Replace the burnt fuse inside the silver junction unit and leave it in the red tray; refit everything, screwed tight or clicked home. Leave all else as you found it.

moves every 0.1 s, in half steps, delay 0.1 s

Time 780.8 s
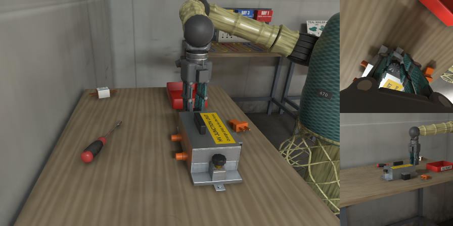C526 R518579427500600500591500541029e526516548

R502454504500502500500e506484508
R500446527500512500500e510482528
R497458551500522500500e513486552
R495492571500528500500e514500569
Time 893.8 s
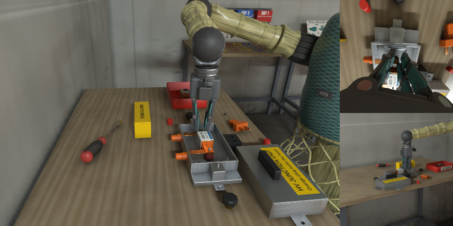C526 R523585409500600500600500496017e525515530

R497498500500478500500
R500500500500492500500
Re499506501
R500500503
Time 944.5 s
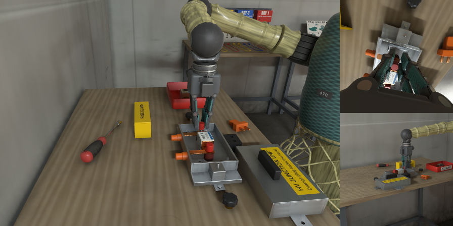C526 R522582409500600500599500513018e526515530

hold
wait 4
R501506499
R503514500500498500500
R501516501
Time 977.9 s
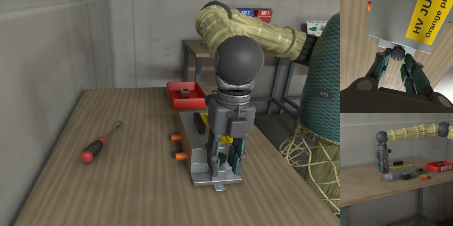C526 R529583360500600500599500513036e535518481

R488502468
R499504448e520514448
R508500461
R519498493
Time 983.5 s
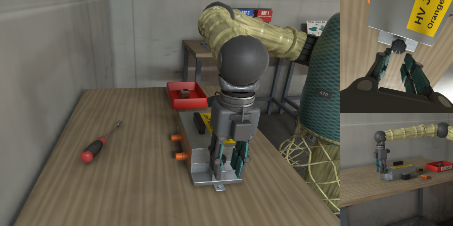C526 R531582355500600500599500513035e537519476

R497498527
R493500550
R482502543
R479500511500500500500e493510507
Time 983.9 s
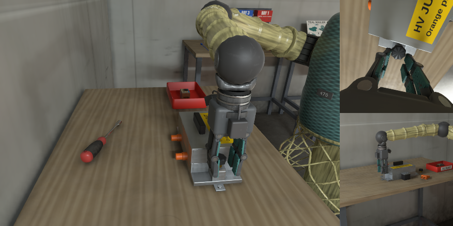C526 R529583359500600500599500514036e535517481

R487502470
R500504446
R509500460
R519498491
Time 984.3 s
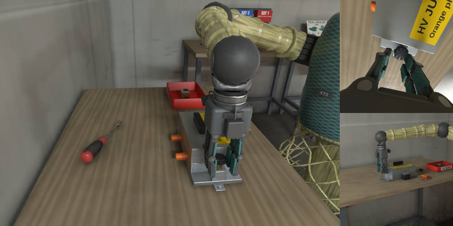C526 R528583356500600500599500514036e537519477

R514494532e488492532
R499498552e477496552
R484502539
R479500508
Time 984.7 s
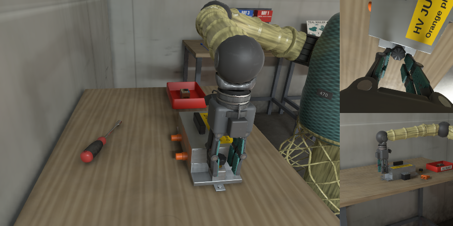C526 R529583360499600500599501514036e535518481

R488502468
R499504448
R509500460e515508462
R519498491
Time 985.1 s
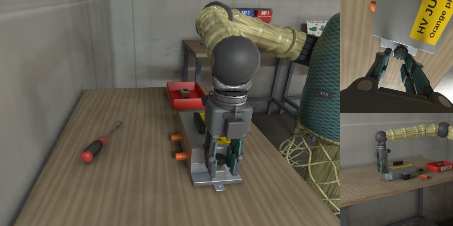C526 R528583356500600500599500514036e537518477

R516496530
R500496551
R484500539
R479500511e495510506
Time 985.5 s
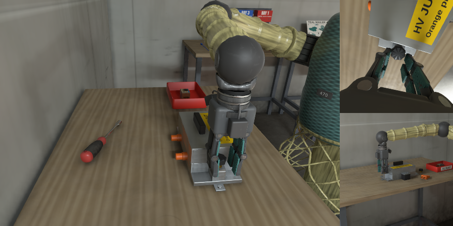C526 R529583360499600500599501514036e535517481

R487502470e510514468
R499504448e520512448
R508500459e516504461
R519496491
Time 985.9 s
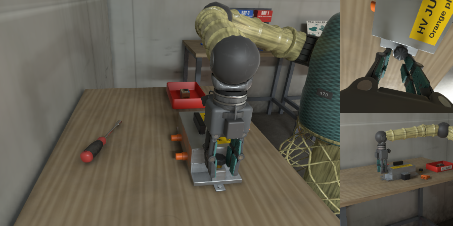C526 R528583356501600500599499514036e537519477

R516494530
R500498551
R484502539
R481502510e495510506
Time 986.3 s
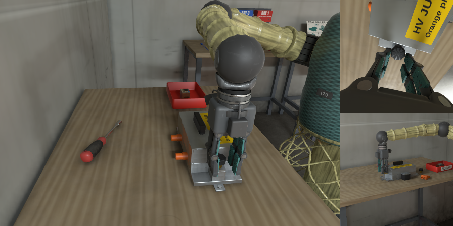C526 R529582360499600499599501514036e535517481

R487502470e508518467
R499504448e520514445
R509500460
R519498491
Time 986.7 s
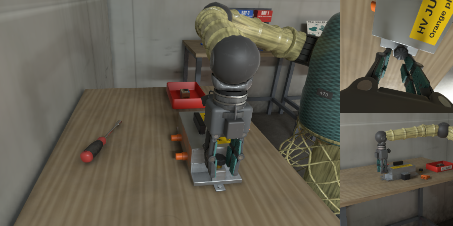C526 R528583356500600500599500514036e537519477

R514496529
R500498551e479492551
R484502539e482502538
R479502511
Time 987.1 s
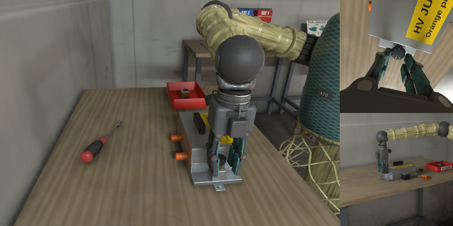C526 R529582360499600500599501514036e535517481

R487502470
R500504446
R508500459
R519498491e503500494
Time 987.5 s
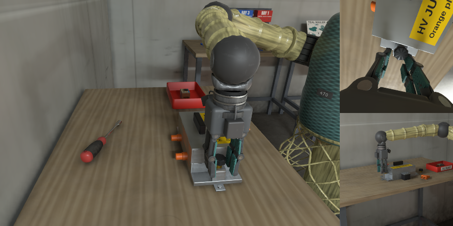C526 R528583356500600500599500514036e537519477

R516494530e486496530
R500500551e477496552
R484502539
R481500510
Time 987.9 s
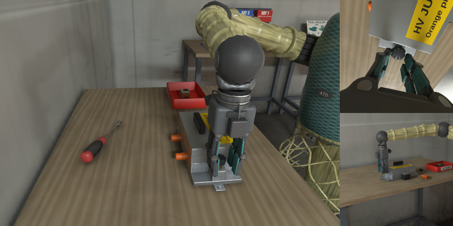C526 R529583360499600500599501514036e535518481

R487502470
R499502448
R509500460
R516498488e504500493
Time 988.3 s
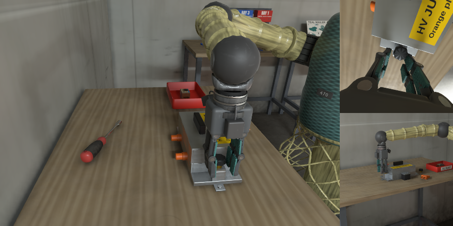C526 R529583356501600500599499514037e537519477

R514496529e486496530
R500498551e479492551
R482500543e484496539
R477498525
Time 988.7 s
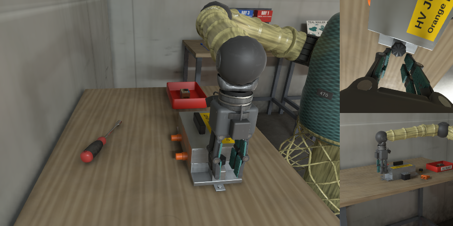C526 R530583358499600499599501515036e535518480

R485500475
R499504445
R510502456
R519498485e505500488
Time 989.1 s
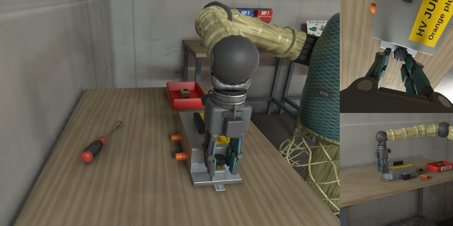C526 R528583357500600500599500514037e537519477

R514498526e487498529
R500498548500500500507e480494552
R489496536
R490492518501498499500
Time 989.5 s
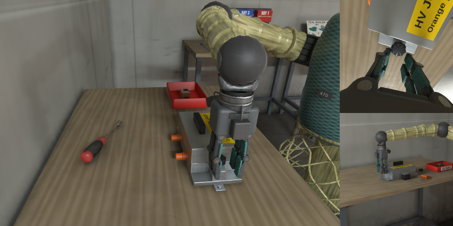C526 R530583357500600499599501515040e536518480

R496494496500472500500
R505502491501448501500e498514493
R506500500501458501500e498510496
R503498503500484500477
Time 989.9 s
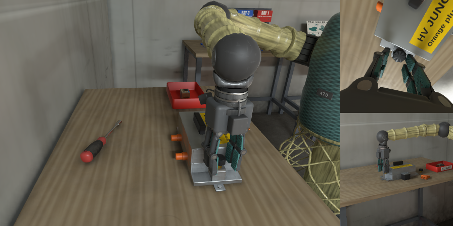C526 R529582359500600500594500534042e535519481

hold
hold
hold
hold
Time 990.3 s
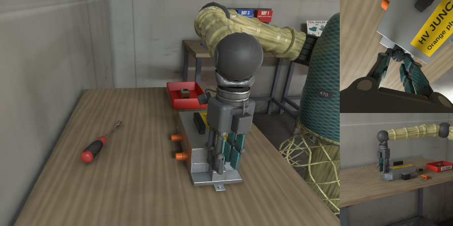C526 R530582360500600500591500541030e535519481

R497500497
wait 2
R493500496500534500500
R490500496500562500500e504492496
R490500496500548500500e503496497
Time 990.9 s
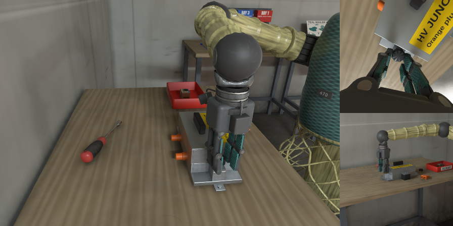C526 R529582360500600500596500527030e535518481

R494500500500520500500
R497500500
hold
hold
R493500499501532501500
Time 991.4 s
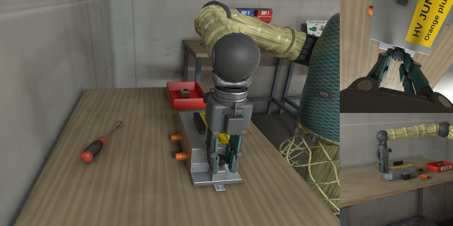C526 R529582359501600500599499512028e535518480

R489500501501560501500e504490498
R492500500500548500500
R494500500499522501500
hold
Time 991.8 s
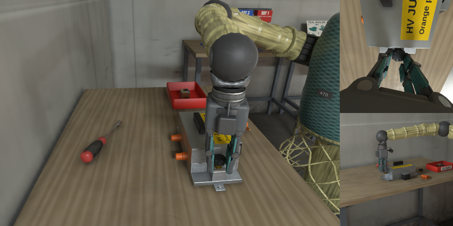C526 R528582360500600500599500486028e536517480

hold
R497500500500506500512
hold
hold
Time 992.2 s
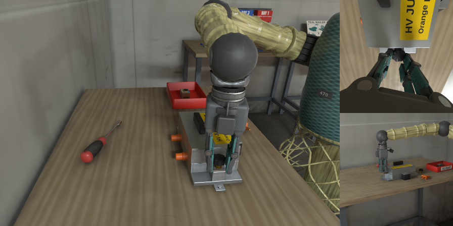C526 R528582360500600500599500485030e536516480

hold
R501494499
R500472500
R499446507500500500508
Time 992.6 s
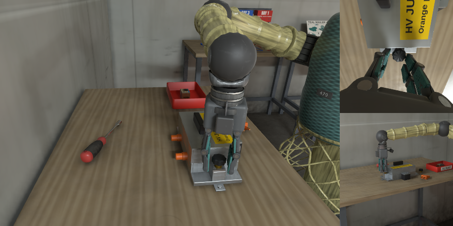C526 R527581360500600500598500483040e536516480

R498432536500496500500e496466537
R494436567500494500500e485468567
R488456591500492500500e478474590
R488478603500490500500e474484600
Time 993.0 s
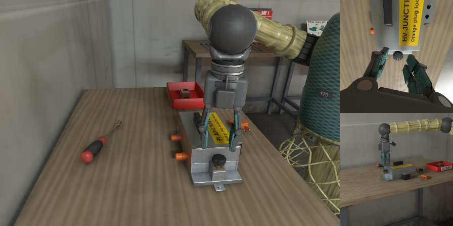C526 R526569367500600500599500485048e535509488

R489490605500488500500e474492606
R489498608501488499500e479496607
R487500610501488499500e483500606
R487502610501490499500e487502607
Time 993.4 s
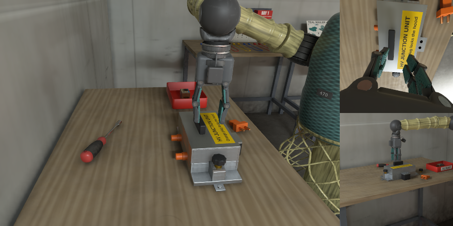C526 R524566389499600499600500493048e530507511

R490500610501490499500e491506605
R490502610501488499500e494510605
R489506608501488499500e498512603
R487512610503488500500e503514605
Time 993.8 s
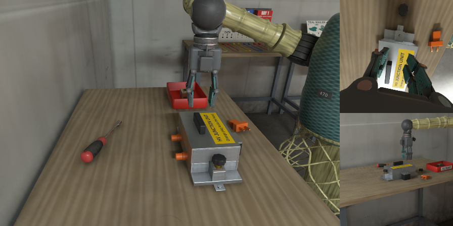C526 R521566413500600499600500501048e528508534

R489520608503490500500e505520602
R488530603501490499500e508526599
R491550591501490499500e507534587
R491566576503492500500e505538572
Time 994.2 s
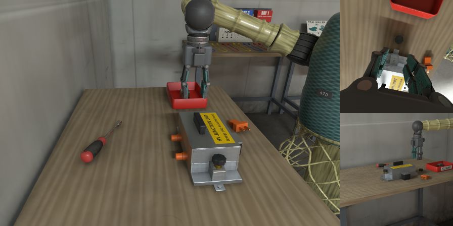C526 R518570436500600499600500509048e529512557

R495562547e502530545
R498546520500498500500e500522518
R502528504e497514506
R501516501
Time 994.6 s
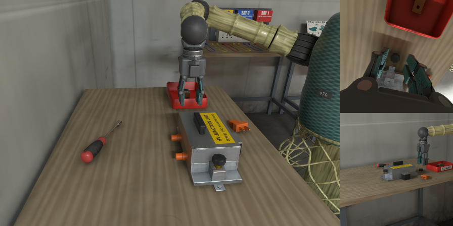C526 R516582447500600500599500513048e530519567

hold
R500502500
hold
hold
hold
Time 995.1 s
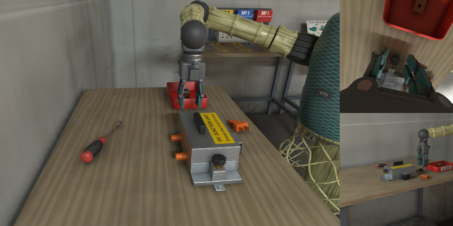C526 R516584447500600500599500513048e530520568

R500518497
R498536496
R497542497
R499534499e496516499
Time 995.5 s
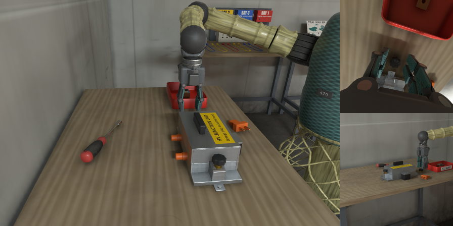C526 R516589447500600500599500513048e529521567

R501518499e497512500
R503506500e499506499
hold
R500500500500500500471
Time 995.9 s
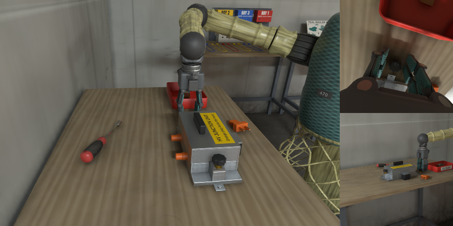C526 R516593447500600500599500513048e528523567

hold
hold
hold
hold
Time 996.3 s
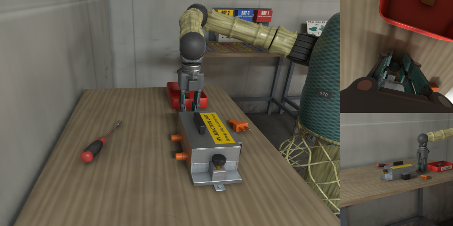C526 R516593447500600500599500513028e528523567

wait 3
R501474499
R501446496
R502422489500496500500e505472491
R503412476500490500500e503468479
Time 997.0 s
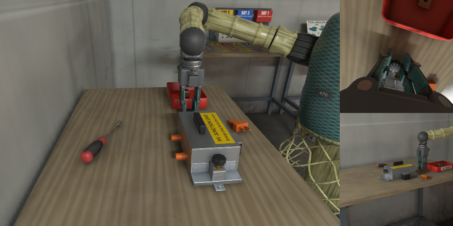C526 R516588447500600500599500513028e529520567

R506418454500480500500e499466456
R508436434501474501500e494470435
R509476424501470501500e488488424
R507512426500470500500e485504430
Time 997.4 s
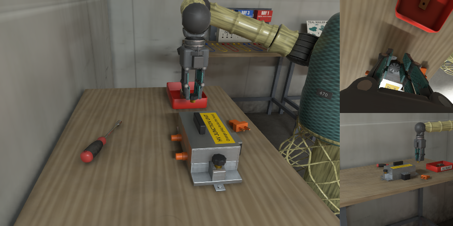C526 R517571438500600500597500526028e529514558

R503534455499480499500
R502536483
R503528500
R501516501
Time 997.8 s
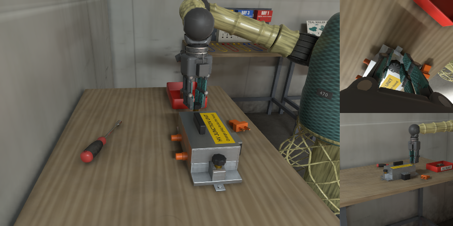C526 R518576427501600500592499540028e527515548

hold
hold
hold
hold
R500500500
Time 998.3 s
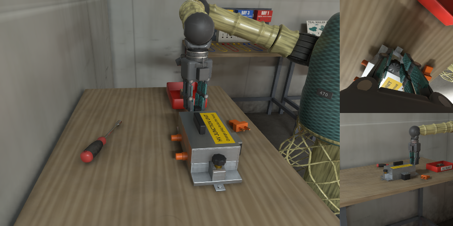C526 R518578427500600500592500540028e526516548

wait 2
R500508500
R500516500
R500514503
hold
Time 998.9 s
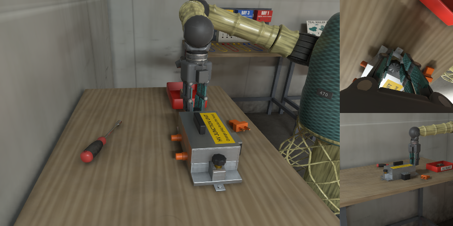C526 R518580427501600500592500540028e526516548

R499502501
R497502497501500501500
R498502496e498506493
R501502496
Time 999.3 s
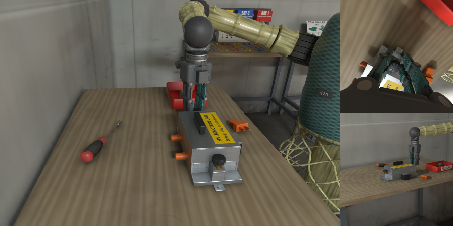C526 R518580427500600500592500540028e526517548

R504502498
R506502503
R500502503
R499504501500504500500
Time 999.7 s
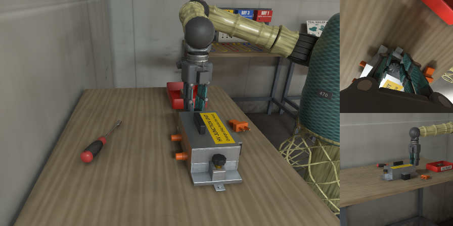C526 R519580427500600500592500540028e526517548

R501502501501528499500
R506502503501556499500e503490500
R507502504501568499500
R506500503501566499500e504486498
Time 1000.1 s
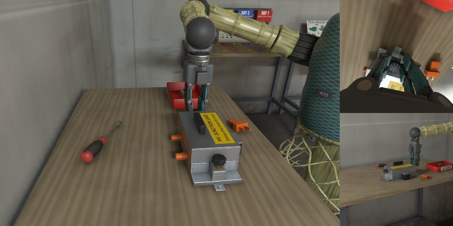C526 R520581427499600499599501514028e526516549

R504498501501542499500
R501494501501516499500
R499492501
hold
